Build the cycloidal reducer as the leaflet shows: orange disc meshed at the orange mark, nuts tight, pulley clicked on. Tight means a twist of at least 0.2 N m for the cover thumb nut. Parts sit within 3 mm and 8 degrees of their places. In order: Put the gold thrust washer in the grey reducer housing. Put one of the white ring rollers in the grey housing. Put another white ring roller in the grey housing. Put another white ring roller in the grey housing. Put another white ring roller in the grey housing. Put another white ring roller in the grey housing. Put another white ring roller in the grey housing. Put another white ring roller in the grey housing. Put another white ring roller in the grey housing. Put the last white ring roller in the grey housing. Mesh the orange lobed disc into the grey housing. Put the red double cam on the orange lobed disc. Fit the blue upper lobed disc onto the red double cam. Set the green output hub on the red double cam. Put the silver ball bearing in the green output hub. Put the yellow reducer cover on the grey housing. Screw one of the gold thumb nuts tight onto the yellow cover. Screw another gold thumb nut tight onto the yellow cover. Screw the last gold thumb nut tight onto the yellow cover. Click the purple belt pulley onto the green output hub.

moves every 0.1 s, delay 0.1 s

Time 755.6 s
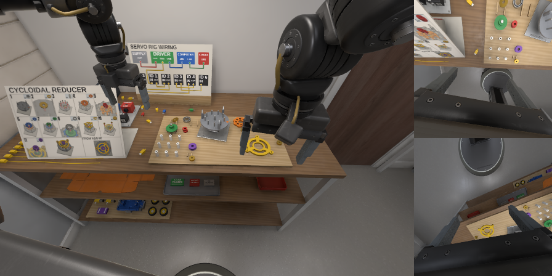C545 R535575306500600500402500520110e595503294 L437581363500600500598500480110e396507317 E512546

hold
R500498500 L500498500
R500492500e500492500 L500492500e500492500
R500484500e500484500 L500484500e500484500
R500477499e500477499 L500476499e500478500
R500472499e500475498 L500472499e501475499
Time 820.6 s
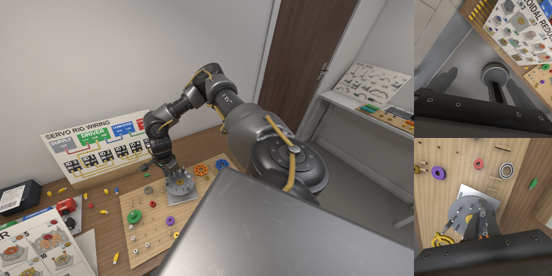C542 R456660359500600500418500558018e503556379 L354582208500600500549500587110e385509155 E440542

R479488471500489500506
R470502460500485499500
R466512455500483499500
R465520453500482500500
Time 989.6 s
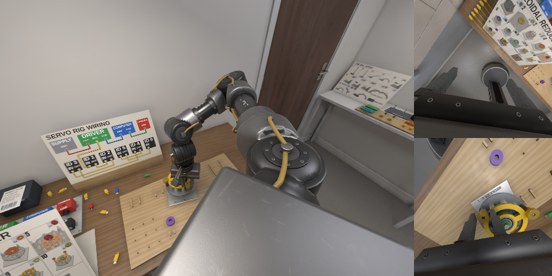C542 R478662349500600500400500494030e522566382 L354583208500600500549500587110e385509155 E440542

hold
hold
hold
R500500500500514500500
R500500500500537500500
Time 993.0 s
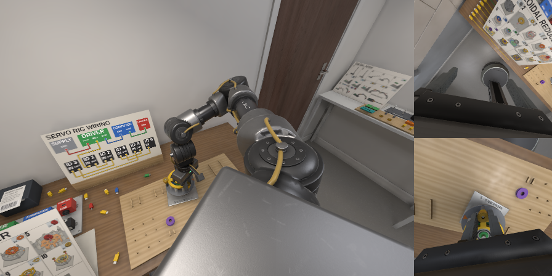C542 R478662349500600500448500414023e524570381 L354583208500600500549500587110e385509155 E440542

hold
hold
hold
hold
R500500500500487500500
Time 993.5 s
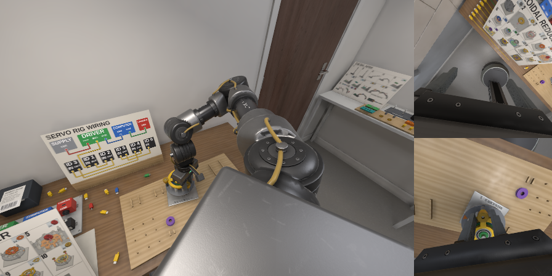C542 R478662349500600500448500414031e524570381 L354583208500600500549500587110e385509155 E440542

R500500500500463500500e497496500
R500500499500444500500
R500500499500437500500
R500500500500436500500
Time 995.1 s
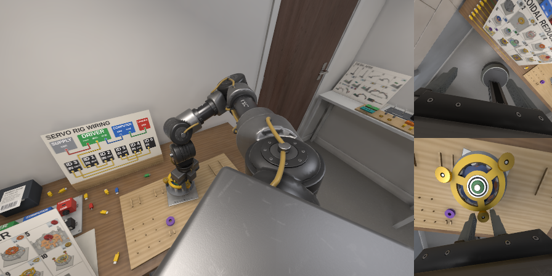C542 R478662349500600500545500589031e522568382 L354583208500600500549500587110e385509155 E440542

R500499500500437500500
R500500500500437500500
R500500499500437500500e499496501
R500500500500437500500
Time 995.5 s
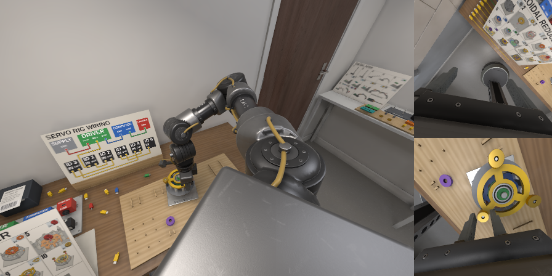C542 R478662349500600500459500591031e522567382 L354583208500600500549500587110e385509155 E440542

R500499500500436500500
R500500500500436500500
R500500500500436500500e499498500
R500500500500450500482
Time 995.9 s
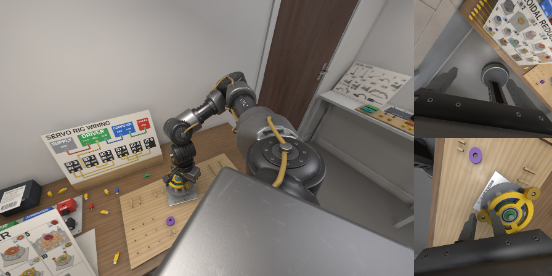C542 R478662349500600500403500526031e522567382 L354583208500600500549500587110e385509155 E440542

R500500500500473500500
hold
hold
hold
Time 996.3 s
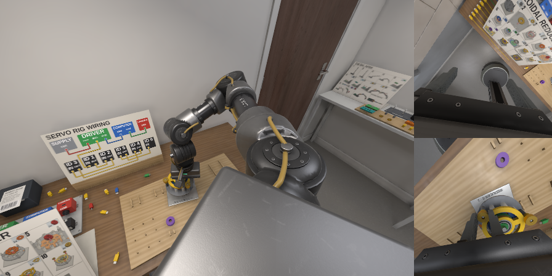C542 R478662349500600500400500491024e522566382 L354583208500600500549500587110e385509155 E440542

hold
R500500500500514500500
R500500500500537500500
R500500500500556500500
R500500500500563500500e501499501
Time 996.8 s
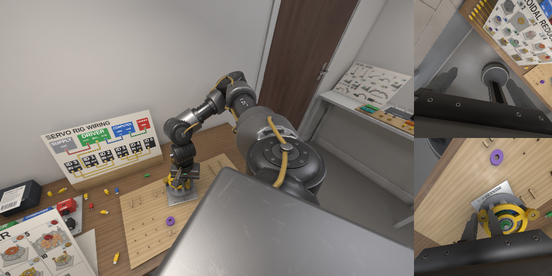C542 R478662349500600500403500524024e522567382 L354583208500600500549500587110e385509155 E440542

R500500500500563500500
R500500500500563500500
R500500500500563500500
R501500500500563500500e503500501
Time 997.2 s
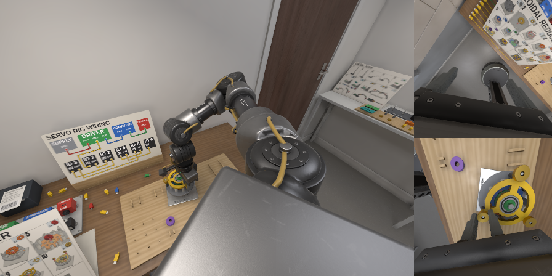C542 R478662349500600500457500590024e522567382 L354583208500600500549500587110e385509155 E440542

R501500500500563501500
R501500500500563500500
R501500499500564500500
R500500499500563500500e499501500
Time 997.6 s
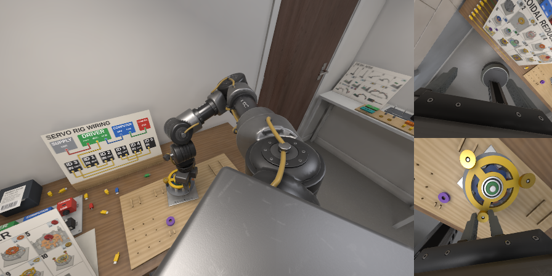C542 R478662349500600500553500585024e523568382 L354583208500600500549500587110e385509155 E440542

R500500499500563500500
R500500499500563500500
R500500499500563500500e500500500
R500500499500563500500
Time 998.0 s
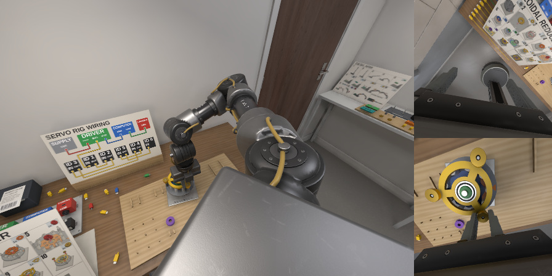C542 R478662349500600500597500524024e523568381 L354583208500600500549500587110e385509155 E440542

R500500499500564500500
R500500499500564500500
R500500499500564500500e500501500
R500500499500563500500
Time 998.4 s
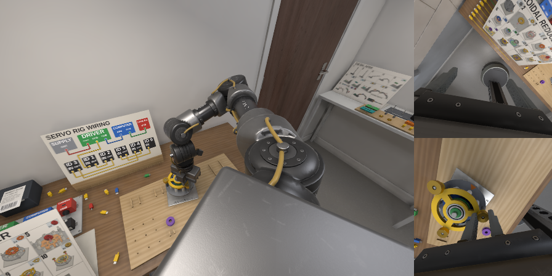C542 R478662349500600500572500431024e523569381 L354583208500600500549500587110e385509155 E440542

R500500499500564500500
R500500499500563500500e500500500
R500500499500563500500
R500500499500564500500
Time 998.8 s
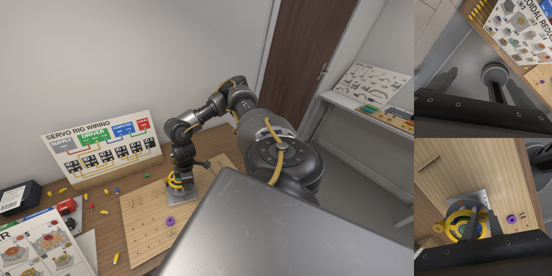C542 R478662349500600500492500400024e523569381 L354583208500600500549500587110e385509155 E440542

R500500500500551500500
R500500500500527500500
hold
hold
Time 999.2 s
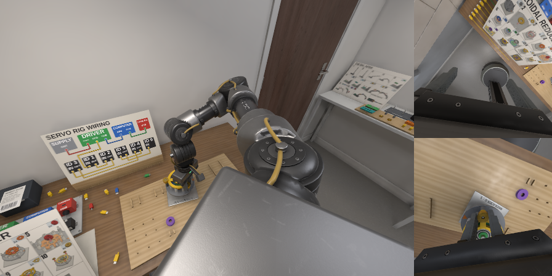C542 R478662349500600500449500414024e524570381 L354583208500600500549500587110e385509155 E440542

hold
R500500500500500500514
R500500500500500500507
hold
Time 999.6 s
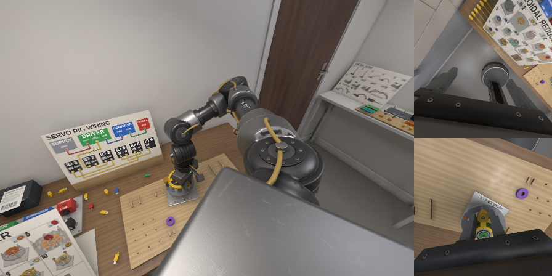C542 R478662349500600500448500414038e524570381 L354583208500600500549500587110e385509155 E440542

hold
hold
hold
R500500500500487500500
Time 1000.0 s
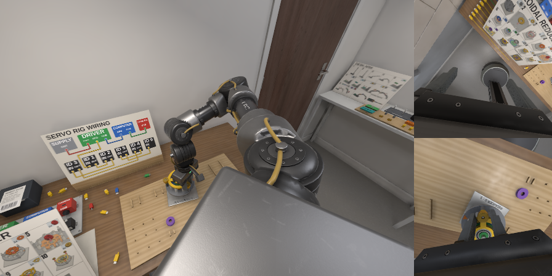C542 R478662349500600500449500414031e524570381 L354583208500600500549500587110e385509155 E440542

R500500500500463500500e498498500
R500500500500444500500
R500500500500438500500
R500500499500437500500e499497501
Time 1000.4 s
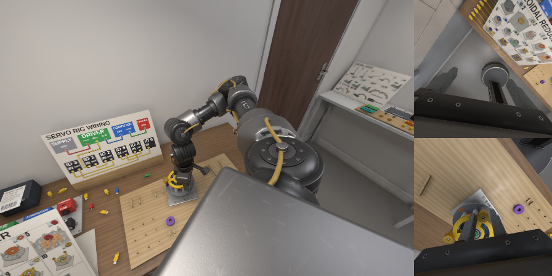C542 R478662349500600500511500401031e523570381 L354583208500600500549500587110e385509155 E440542

R500500499500437500500
R500499500500437500500
R500500500500436500500
R500500500500437500500e498498500
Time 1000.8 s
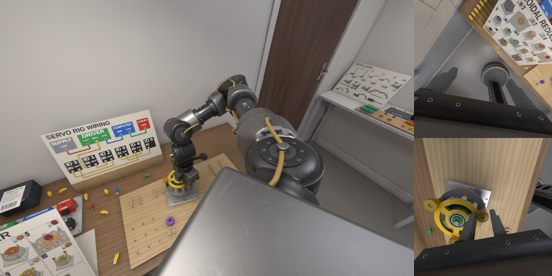C542 R478662349500600500584500446031e523569382 L354583208500600500549500587110e385509155 E440542

R500500500500436500500
R500499500500436500500
R500500500500437500500
R500500500500437501500e500497500
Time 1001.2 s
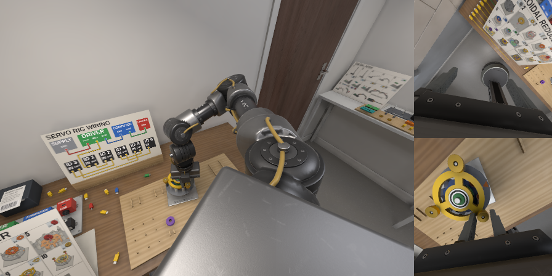C542 R478662349500600500591500542031e523569382 L354583208500600500549500587110e385509155 E440542

R500500500500436501500
R501500500500437500500
R500500500500437500500
R500500500500437500500e498497500
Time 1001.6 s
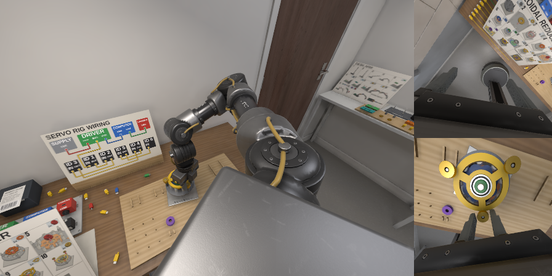C542 R478662349500600500525500597031e523568382 L354583208500600500549500587110e385509155 E440542

R500500500500436500500
R500499500500436500500
R500500499500436500500
R500500500500437500500e499498500
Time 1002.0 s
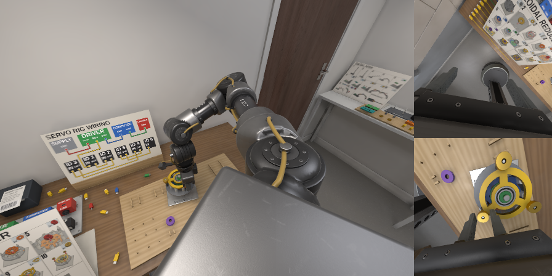C542 R478662349500600500449500586031e522567382 L354583208500600500549500587110e385509155 E440542

R500500500500436500500
R500499500500437500500
R501500500500437500500
R501500500500450500482e499497500
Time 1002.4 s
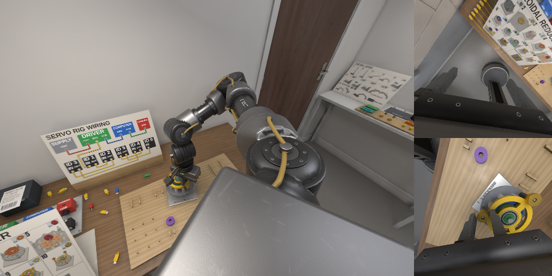C542 R478662349500600500401500514031e522567382 L354583208500600500549500587110e385509155 E440542

R500500500500474500500
hold
hold
hold
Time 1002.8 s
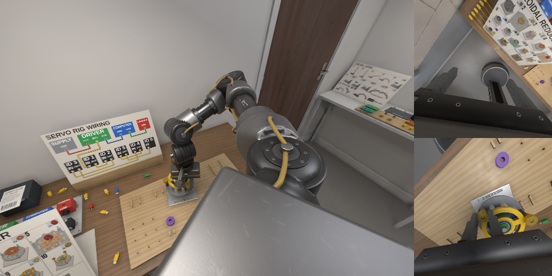C542 R478662349500600500400500491023e522566382 L354583208500600500549500587110e385509155 E440542

hold
R500500500500513500500
R500500500500537500500
R500500500500555500500
R500500500500562500500
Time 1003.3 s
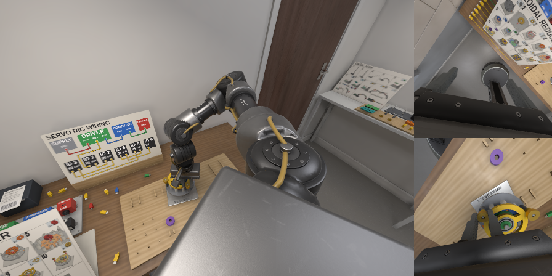C542 R478662349500600500403500524023e522567382 L354583208500600500549500587110e385509155 E440542

R500500500500563500500e500501500
R500500500500563500500
R500500500500564500500
R500500500500563500500e502500501
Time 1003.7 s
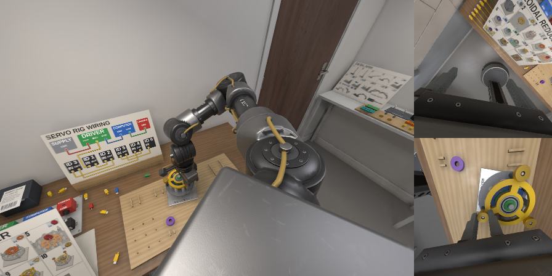C542 R478662349500600500457500590023e522568382 L354583208500600500549500587110e385509155 E440542

R500500500500564500500
R500500499500563500500
R500500499500563500500e500501500
R500500499500564500500
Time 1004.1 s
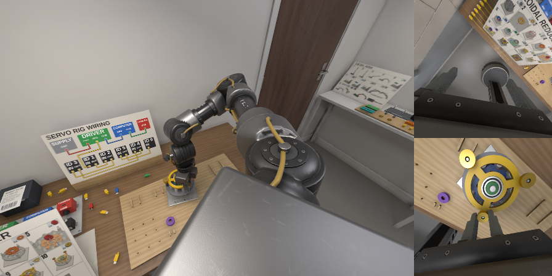C542 R478662349500600500553500585023e522568381 L354583208500600500549500587110e385509155 E440542

R500500499500564500500
R500500499500563500500e502500501
R500500499500563500500
R500500499500563500500
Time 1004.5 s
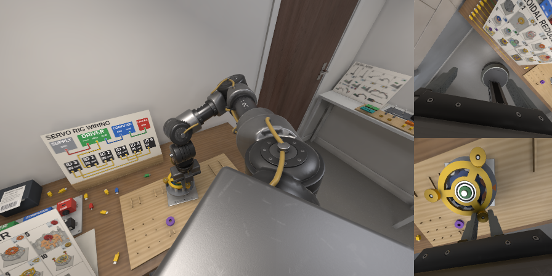C542 R478662349500600500597500523023e522568382 L354583208500600500549500587110e385509155 E440542

R500500499500557500500
R500500499500545500500
R500500499500537500500e500500500
R500500499500533500500
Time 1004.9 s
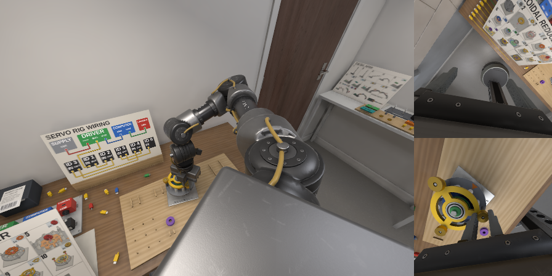C542 R478662349500600500585500448023e523569381 L354583208500600500549500587110e385509155 E440542

R500500499501533500500
R500500499501532500500
R500500499500528500500
R500500499500521501500
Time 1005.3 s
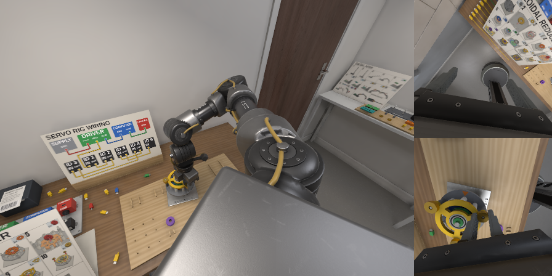C542 R478662349500600500559500419023e523570381 L354583208500600500549500587110e385509155 E440542

R500500500500497500500
hold
hold
hold
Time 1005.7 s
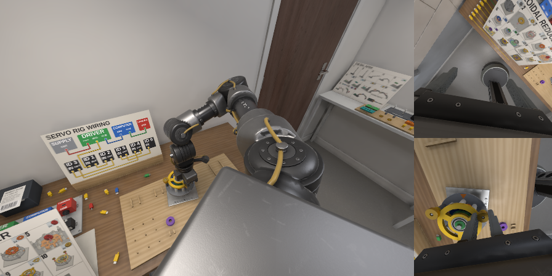C542 R478662349500600500557500418023e523570381 L354583208500600500549500587110e385509155 E440542

hold
R500500500500499500514
R500500500500499500507
hold
hold
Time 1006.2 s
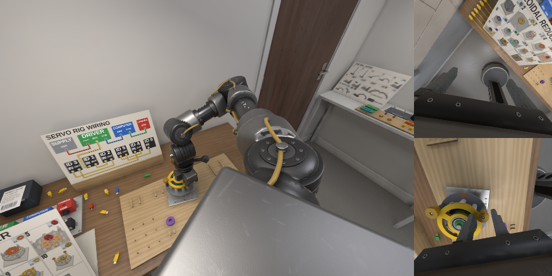C542 R478662349500600500558500418030e523570381 L354583208500600500549500587110e385509155 E440542

hold
hold
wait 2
R500491500
R499484498500499500506e497485502
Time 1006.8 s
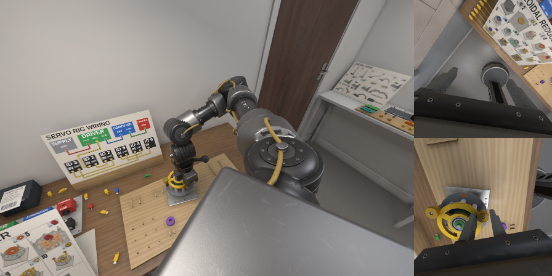C542 R478661349500600500558500418030e523569381 L354583208500600500549500587110e385509155 E440542

R494480490500495500500e486479502
R488483480500490500518e469480498
R480497467500483500500e455494495
R474514459500479500500e443510489
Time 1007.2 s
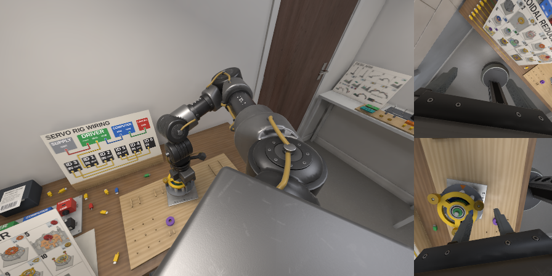C542 R474655342500600500568500427048e512563381 L354583208500600500549500587110e384509155 E440542

R474531458500478500500
R477539464500481500500
R481541469500483500500
R484537473500486500504
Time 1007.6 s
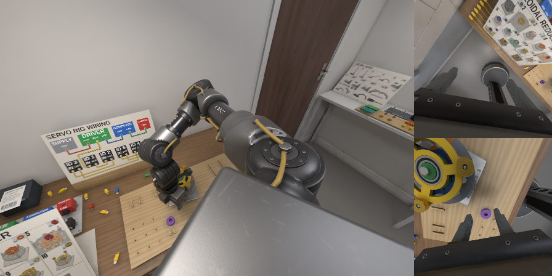C542 R464671325500600500587500451048e492575373 L354583208500600500549500587110e385509155 E440542

R489528480500489500500
R492518487500493501500
R496508494500497501497
hold
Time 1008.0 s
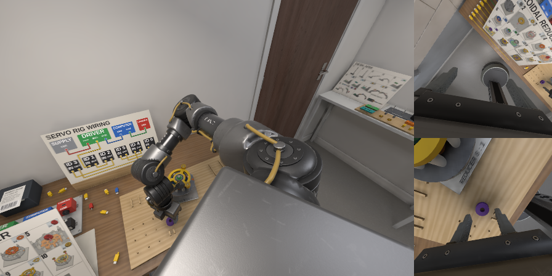C542 R461678320500600500591500458049e486582369 L354583208500600500549500587110e385509155 E440542

hold
hold
hold
hold
R500505500
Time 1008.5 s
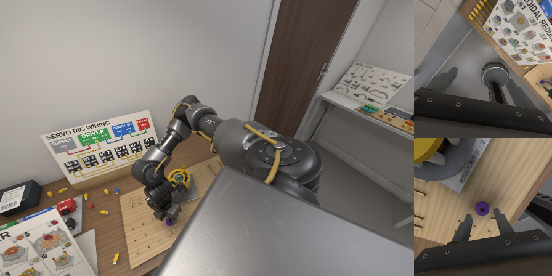C542 R461678320500600500591500458049e486582369 L354583208500600500549500587110e385509155 E440542

R500511501
R500517501
R499520501
R500518501e501509497
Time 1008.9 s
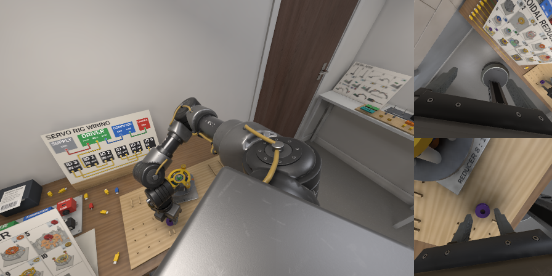C542 R461683321500600500591500458049e487586368 L354583208500600500549500587110e385509155 E440542

R500512501500501500481
R500506500
hold
hold
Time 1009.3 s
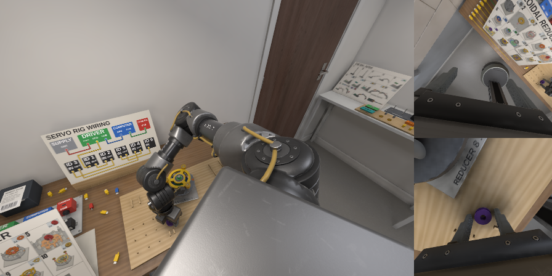C542 R461688321500600500591500457036e487588367 L354583208500600500549500587110e385509155 E440542

hold
hold
R500498500500500500492
R500490500
R501480502
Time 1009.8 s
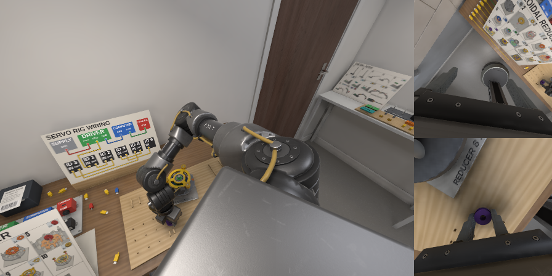C542 R461686321500600500591500458035e487587367 L354583208500600500549500587110e385509155 E440542

R502469508
R503460517
R505453527
R507450536e531457522
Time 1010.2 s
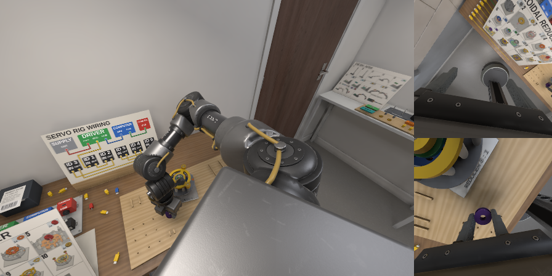C542 R462671327500600501591500458035e492576373 L354583208500600500549500587110e385509155 E440542

R509455544e540460521
R510462551e545464518
R511479554
R511494553
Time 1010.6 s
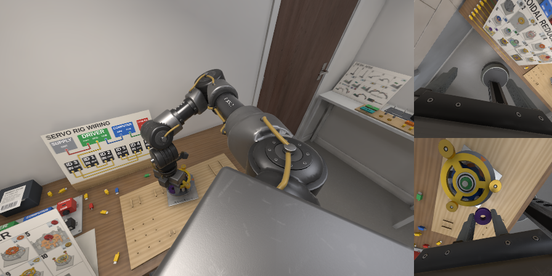C542 R465656347500600500591500458035e508562380 L354583208500600500549500587110e385509155 E440542

R508504541500500500500
R505506526
R502504513
hold
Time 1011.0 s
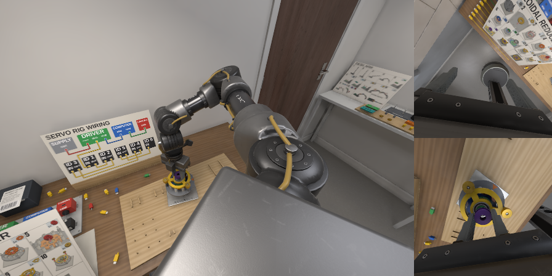C542 R467658359500600500591500458035e517562381 L354583208500600500549500587110e385509155 E440542

hold
hold
hold
R500501500
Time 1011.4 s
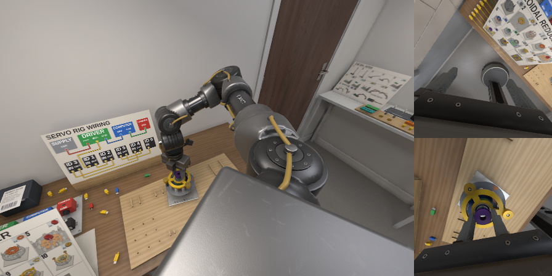C542 R468657359500600500591500458035e517562382 L354583208500600500549500587110e385509155 E440542

R499501500
R499503500
R499504499
R500505499
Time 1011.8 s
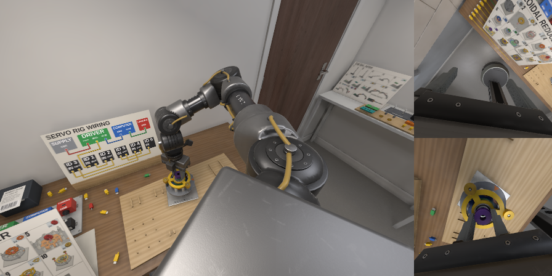C542 R467659359500600500591500458035e516563382 L354583208500600500549500587110e385509155 E440542

R500506500
R500506500
R500506500
R500504500
